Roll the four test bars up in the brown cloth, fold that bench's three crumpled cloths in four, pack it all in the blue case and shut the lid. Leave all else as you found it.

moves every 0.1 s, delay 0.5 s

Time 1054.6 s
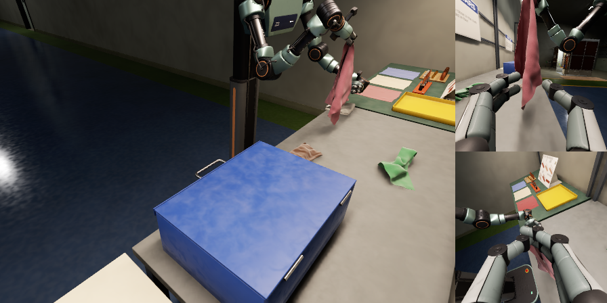C533 R627552551565547560550532420000t500502642i512491641m488503648e543582548 L655616588436483426424500565035t500527646i512475647m488475647e633588669

R499499500512509511500
R499499501512509511500
R498499501513509511500
R499499501513509511500
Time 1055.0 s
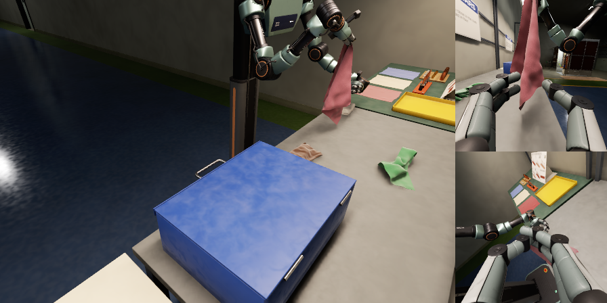C533 R627552551565547560533554423000t500502642i512491641m488502648e543582548 L655616588436483426424500565035t500527646i512475647m488475647e633588669

R499499501512509511500
R499499501512509512500
R499499501512509511500
R499499501512508510500
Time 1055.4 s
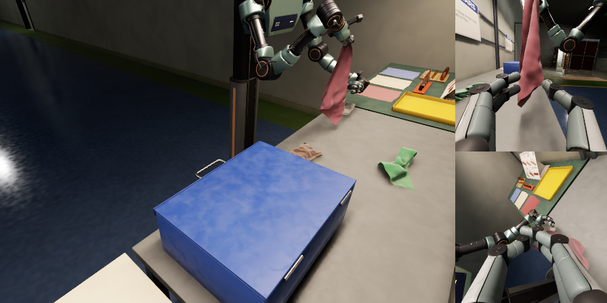C533 R627552551565547560513571431000t500502642i512491641m488503648e543582548 L655616588436483426424500565035t500527646i512475647m488475647e633588669

R499499501507505507500
R499499500503502503500
hold
hold
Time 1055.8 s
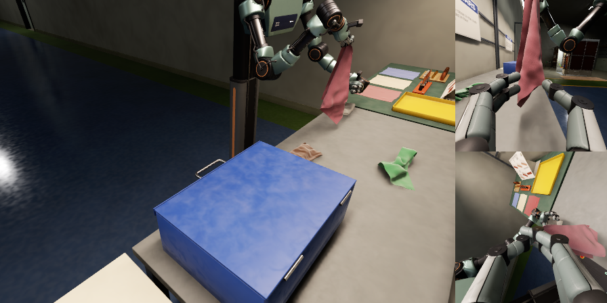C533 R627552551565547560491583445000t500502642i512491641m488503648e543582548 L655616588436483426424500565035t500527646i512475647m488475647e633588669

hold
hold
hold
hold
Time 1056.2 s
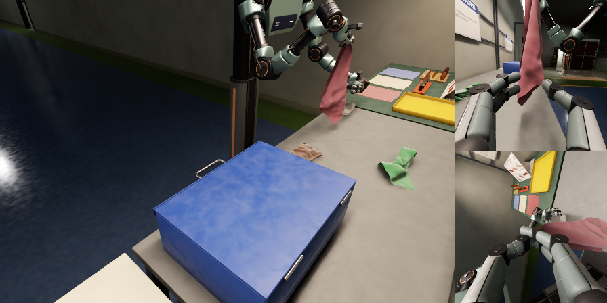C533 R627552551565547560484586451000t500502642i512491641m488503648e543582548 L655616588436483426424500565035t500527646i512475647m488475647e633588669

hold
hold
hold
hold
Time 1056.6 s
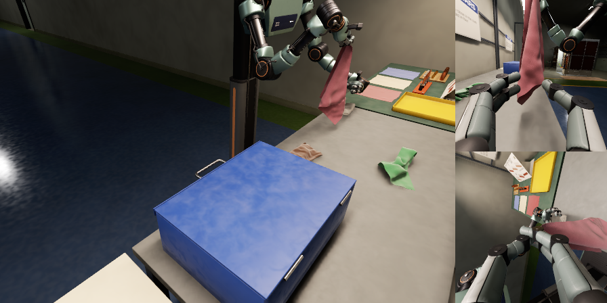C533 R627552551565547560484586451000t500502642i512491641m488503648e543582548 L655616588436483426424500565035t500527646i512475647m488475647e633588669

R508499496500505500500 L500500497500495500500
R517499492500510500500 L500502492500491500500
R521498490500512500500 L500503491500489500500
R521499489500512500500 L500503491500488500500
R521499489500512500500 L500503491500488500500
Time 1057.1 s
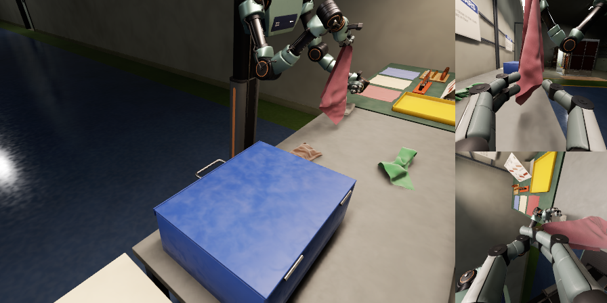C533 R627552551565547560484586451000t500502642i512491641m488503648e543582548 L655616588436483426424500565035t500527646i512475647m488475647e633588669

R521499490499512500500 L500503490500488500500
R522498489499513500500 L500502490500488500500
R521498489500512500500 L500503490500489500500
R521499489500512500500 L500503490500489500500
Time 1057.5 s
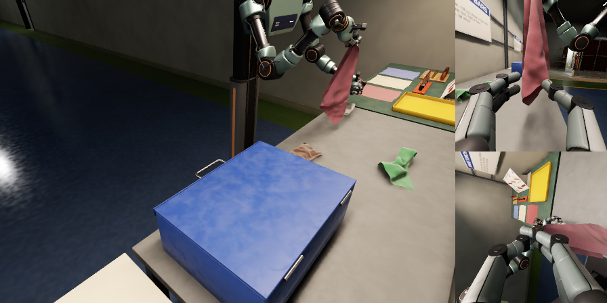C533 R636552547573547550476586454000t500502642i512491641m488503648e548582551 L656618584447483417416500554035t500527646i512475647m488475647e628591672

R521499489500512500500 L500503490500488500500
R521499490500513499500 L500503490500488500500
R521498490499513499500 L500503490500489500500
R521499490499513500500 L500502490499489500500
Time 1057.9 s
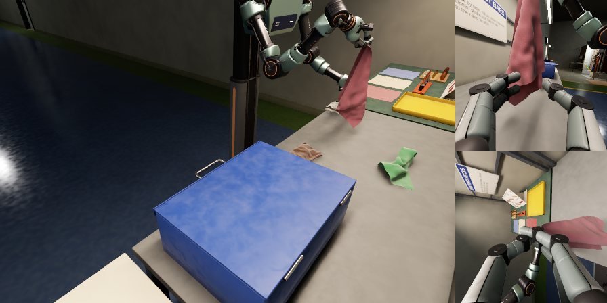C533 R645552541580547536469586459000t500502642i512491641m488503648e555581555 L657619579462483409408500539035t500527646i512475647m488475647e621594674

R521498489500512500500 L500503491500489500500
R521499489500512500500 L500503490500488500500
R519498490499511500500 L500502490500489500500
R512498494499508500500 L499501494500493500500
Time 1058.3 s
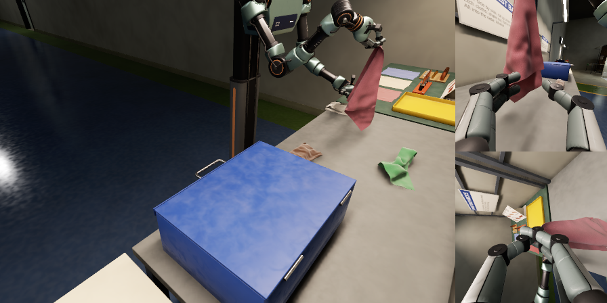C533 R655552536586547522462586465000t500502642i512491641m488503648e562580561 L658621574477483404403500523035t500527646i512475647m488475647e615595674

R504499499
hold
hold
hold
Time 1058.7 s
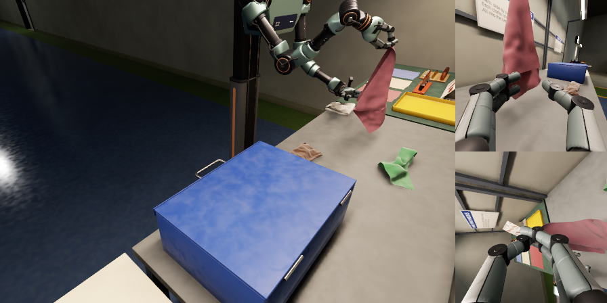C533 R664552531588547507457585472000t500502642i512491641m488503648e569578567 L658623570493483402400500507035t500527646i512475647m488475647e608596673

hold
L499499500
hold
hold
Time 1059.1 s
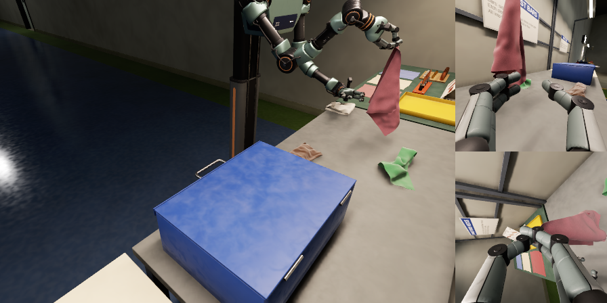C533 R666552531588547504456585473000t500501642i512491641m488503648e570577568 L659623569495483402400500505035t500527646i512475647m488475647e607596673

hold
hold
hold
hold
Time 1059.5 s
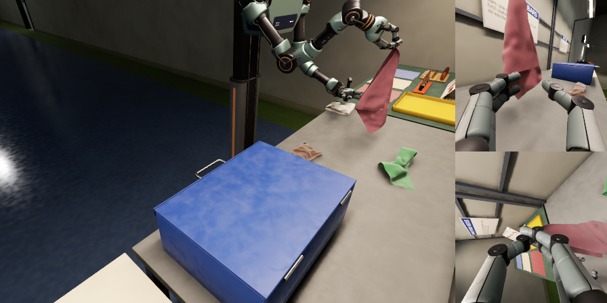C533 R666552531588547504456585473000t500501642i512491641m488503648e570577568 L659623569495483402400500505035t500527646i512475647m488475647e607596673

hold
hold
hold
hold
